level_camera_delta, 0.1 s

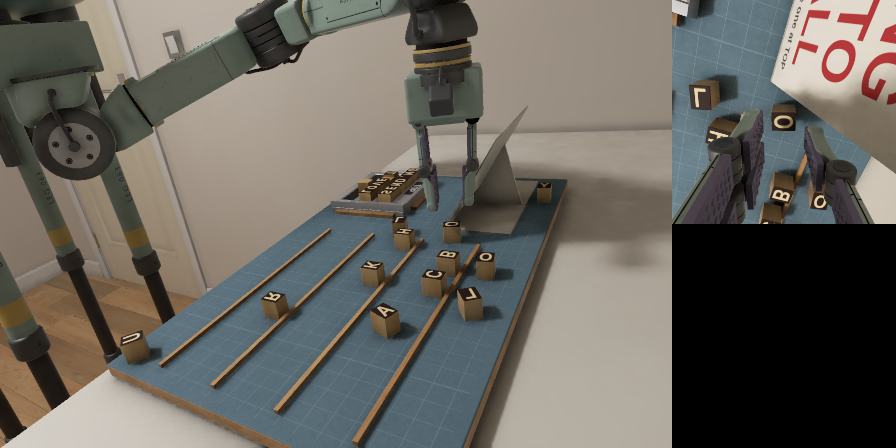R 112 206 538, -1 100 0, 97 1 -26, 30. Base. Camera 295, -6 39 92, 99 16 0

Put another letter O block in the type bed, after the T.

R500513499500500500500 B500500500
